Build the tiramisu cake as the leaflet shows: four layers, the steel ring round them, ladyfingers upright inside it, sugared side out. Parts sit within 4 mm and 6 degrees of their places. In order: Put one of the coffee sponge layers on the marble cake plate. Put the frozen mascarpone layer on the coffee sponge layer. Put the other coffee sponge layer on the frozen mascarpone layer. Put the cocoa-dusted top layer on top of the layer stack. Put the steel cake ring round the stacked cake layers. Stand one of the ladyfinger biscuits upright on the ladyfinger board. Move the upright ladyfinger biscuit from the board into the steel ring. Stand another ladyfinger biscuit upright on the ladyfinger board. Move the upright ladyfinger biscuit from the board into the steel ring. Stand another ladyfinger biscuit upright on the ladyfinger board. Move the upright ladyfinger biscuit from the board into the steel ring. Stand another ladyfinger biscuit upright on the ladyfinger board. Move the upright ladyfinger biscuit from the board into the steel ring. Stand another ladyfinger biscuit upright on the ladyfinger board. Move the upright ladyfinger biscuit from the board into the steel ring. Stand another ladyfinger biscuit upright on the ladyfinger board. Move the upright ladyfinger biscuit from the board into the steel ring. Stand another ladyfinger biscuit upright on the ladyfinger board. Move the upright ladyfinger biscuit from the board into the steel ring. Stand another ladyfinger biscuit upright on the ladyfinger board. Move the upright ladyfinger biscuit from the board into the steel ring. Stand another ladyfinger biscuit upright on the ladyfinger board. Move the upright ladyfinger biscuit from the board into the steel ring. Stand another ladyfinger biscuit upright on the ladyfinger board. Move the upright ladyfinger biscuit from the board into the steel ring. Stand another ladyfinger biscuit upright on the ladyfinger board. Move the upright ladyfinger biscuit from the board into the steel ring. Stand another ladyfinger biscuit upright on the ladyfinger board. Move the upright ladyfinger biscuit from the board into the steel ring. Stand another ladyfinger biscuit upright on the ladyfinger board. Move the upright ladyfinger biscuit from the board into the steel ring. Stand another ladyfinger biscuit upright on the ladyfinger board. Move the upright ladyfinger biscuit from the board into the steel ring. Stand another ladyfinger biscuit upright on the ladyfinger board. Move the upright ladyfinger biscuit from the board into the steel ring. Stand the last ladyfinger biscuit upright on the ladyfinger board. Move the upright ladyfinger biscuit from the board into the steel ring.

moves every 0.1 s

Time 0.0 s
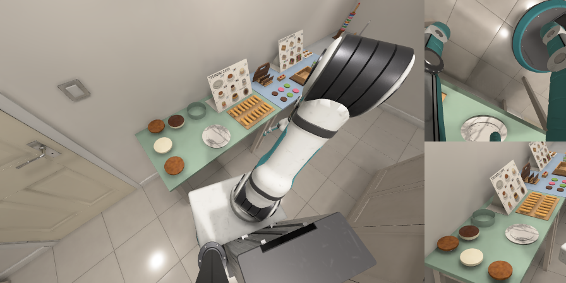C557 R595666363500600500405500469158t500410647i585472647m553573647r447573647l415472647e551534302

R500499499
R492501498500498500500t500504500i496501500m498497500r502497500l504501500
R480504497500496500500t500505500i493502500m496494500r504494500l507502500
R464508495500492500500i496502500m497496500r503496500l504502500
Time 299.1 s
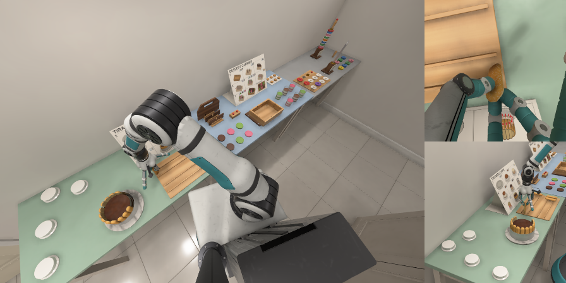C557 R411700332500600500409500543011t500486647i613464629m507510647r492511647l387464629e472560305

Rt500503499m499498499r502498499
Rt500505497i497501503m497496497r503496497l503501503
Rt500509494i494502505m496493494r505494495l506502505
Rt500510494m495493495r505493495l506502505
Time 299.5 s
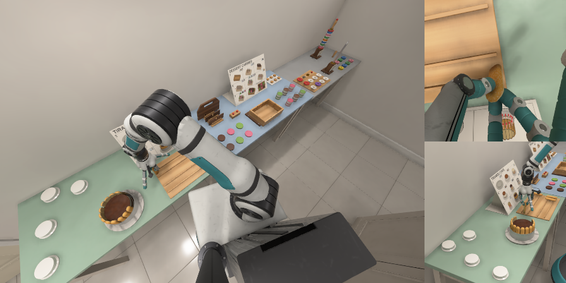C557 R411700332500600500409500543009t500487647i609465632m506509647r493510647l391465632e472560305

R501498499i494502505l506502505
R500493497500499500500i494502505m495493496l506502505
R498486492500496500500i494502505l506502505
R493482478500491500500i494502504l506502504
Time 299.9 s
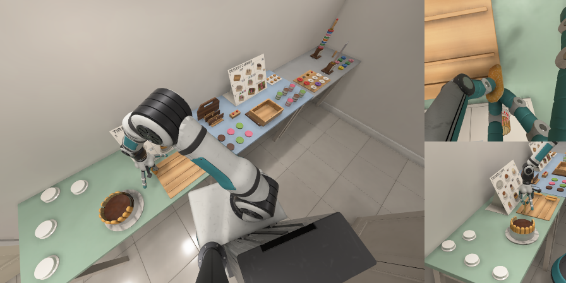C557 R409696330500600500408500539009t500487647i602467638m506509647r493510647l398467638e473558304

R488481464500486500500i493502504l506502504
R484481456500482499500i493502504l507502504
R482481452500480499500i493502504m496492495l507502504
R482482450500480499500i493502504l507502504
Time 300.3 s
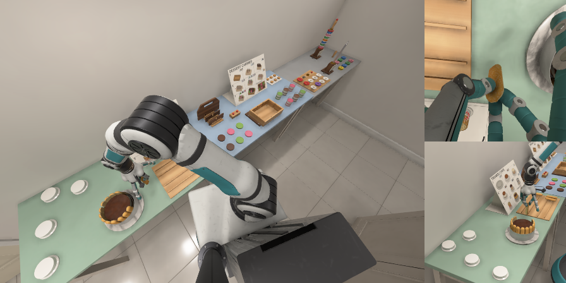C557 R402689311501600500401501512009t500487647i594470643m506509647r493510646l406469643e473555294

R483482450499480499500
R483483451499481500500i496501502l504501502
R483484454500482500500
R487487463500485500500
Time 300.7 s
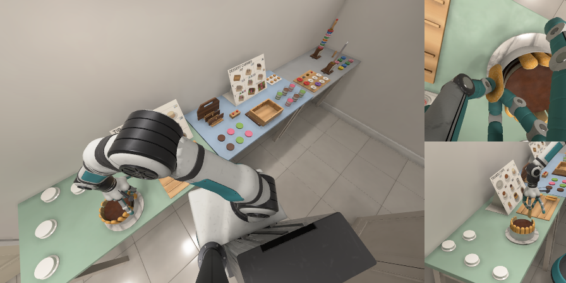C557 R394682291502600501401502484009t500487647i590471645m506509647r493510646l410471645e472554284

R491491475499490500500
R496496488499495500500
hold
hold
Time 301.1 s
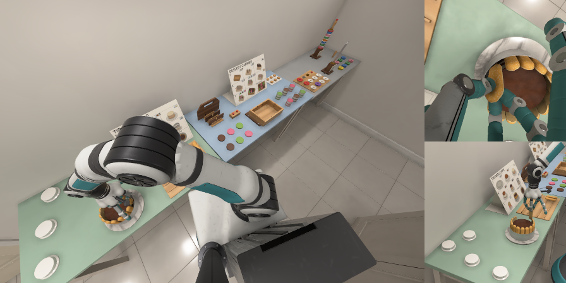C557 R392680286502600500403502477009t500487647i590471645m506509647r493510646l410471645e471554281

R501499500
R501499499500501500500
R500501498500503500500
R499504497500505500500
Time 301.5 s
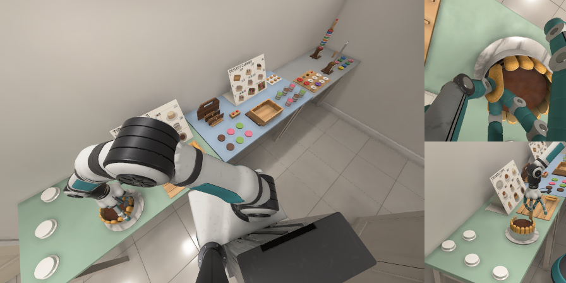C557 R392681285502600500402502480009t500487647i590471645m506509647r493510646l410471645e471554281

R498507497
R498510498
R499512499
R501514500
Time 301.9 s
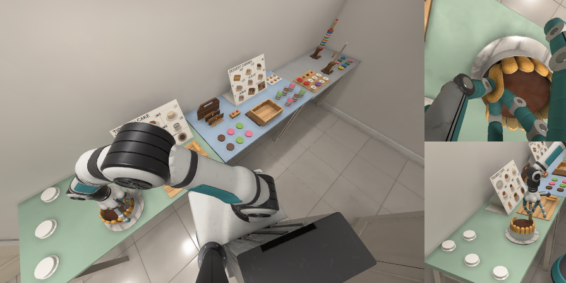C557 R391686285502600500402502482009t500487647i590471645m506509647r493510646l410471645e468557280

R501515500501500499500r503493496
R501516499501500497500
R501516499
R502516499
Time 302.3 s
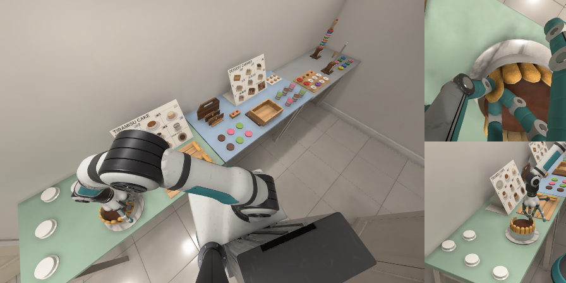C557 R391693284505600501402505482009t500487647i590471645m506509646r492510646l410471645e464562280

R502513499500500501500
R502509499500500502500
R501505500
R502504500500500501500t500507496m497494496r503495497
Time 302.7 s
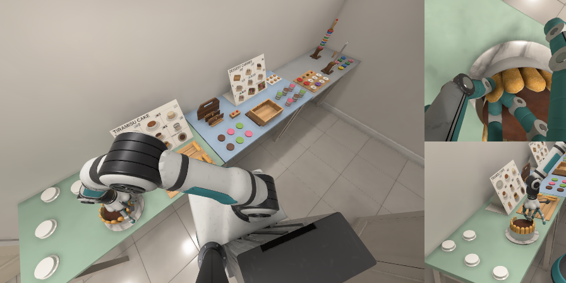C557 R391697284504600501402504482009t500487647i590471645m506509646r492510646l410471645e463564280

R501502500t500502499m499498499r501498499
Rt500499500m500501500r500501500
Rr499501500
Rm501501500
Rt500499500m501501500r499501500
Rt500497500m502502500r498502500
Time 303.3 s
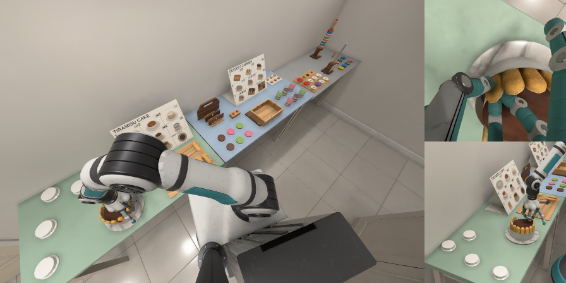C557 R391698284503600501402503482013t500484647i590471645m507511647r491512647l410471645e463564280

Rt500493500i508497496m505507500r496506500l492498496
Rt500495499i513496492m505506500r497505500l487496492
Rt500498499i513496492m503504500r498503500l483494489
Ri513496491
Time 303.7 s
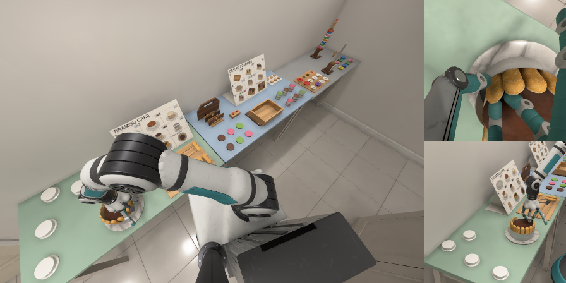C557 R391698284503600501402503482025t500479646i600467639m512516647r488516647l398467638e463564280

Ri511496492l490497492
Ri508497493
Rl496499497
Ri503499497l496499496
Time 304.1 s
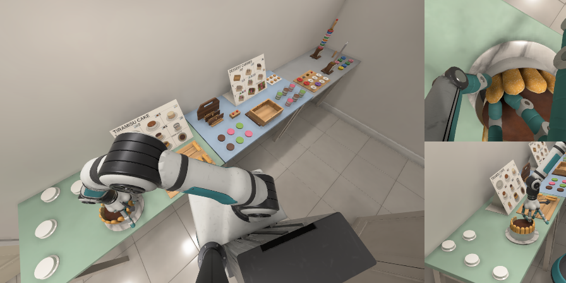C557 R391698284503600501402503482025t500479646i609464632m512516647r488516646l389464631e463564280

R501497500t500498500m502502500r498502500l497499497
R501487500t500495500m504505500r496505500
R502477501t500491500m506507500r495507500
R508478505500502499500t500490500m506509500r494509500
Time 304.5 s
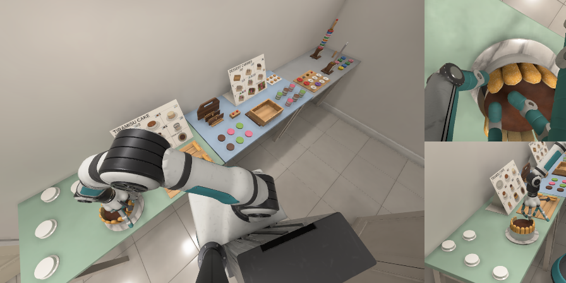C557 R392692285503600501402503482038t500472646i611464631m516522646r484521646l387463629e465561280

R517486512500504497500t500490500m506509500r494509500
R529495523500507494500
R540501532499510491500
R546506537499512490500
